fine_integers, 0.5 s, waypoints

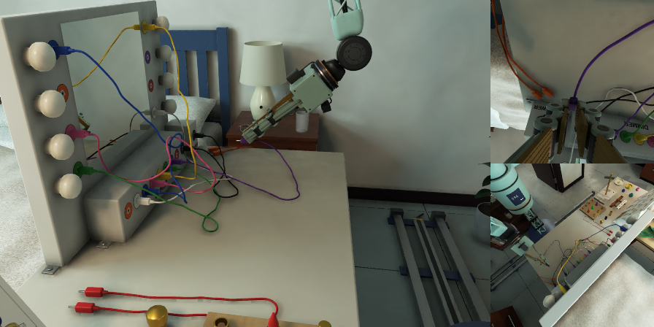R 761 -192 93, 77 8 -64, -11 99 -1, 12. Camera 585 869 479, 17 -90 -41, -98 -17 -2
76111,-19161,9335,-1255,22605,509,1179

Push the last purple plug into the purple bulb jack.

83930,-16635,27088,-275,22598,71,6
